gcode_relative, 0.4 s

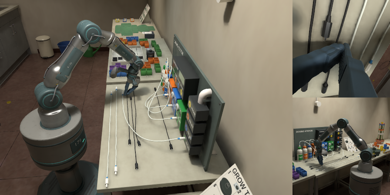R 316 408 28, -28 -12 -95, -88 -37 31, 0. Base. Camera 821 -759 849, -24 79 -56, 96 30 1

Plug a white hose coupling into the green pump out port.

G91 G1 X4.8 Y-0.9 Z-16.1
